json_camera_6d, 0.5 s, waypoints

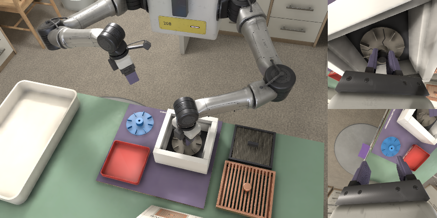R -125 -131 1137, 29 62 73, 38 63 -68, 66. L 86 109 1140, 8 58 81, 70 55 -46, 24. Base. Camera 1062, -8 -58 -81
{"right": {"position": [-0.125, -0.131, 1.137], "rotation": [0.881, -0.471, 0.055, 0.377, 0.625, -0.683], "gripper": 0.066}, "left": {"position": [0.086, 0.109, 1.140], "rotation": [0.714, -0.598, 0.364, 0.695, 0.548, -0.464], "gripper": 0.024}, "base": [0.000, 0.000, 0.000]}

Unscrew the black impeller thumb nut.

{"right": {"position": [-0.125, -0.131, 1.137], "rotation": [0.881, -0.471, 0.055, 0.377, 0.625, -0.683], "gripper": 0.066}, "left": {"position": [0.086, 0.109, 1.140], "rotation": [0.472, -0.735, 0.487, 0.878, 0.343, -0.334], "gripper": 0.000}, "base": [0.000, 0.000, 0.000]}
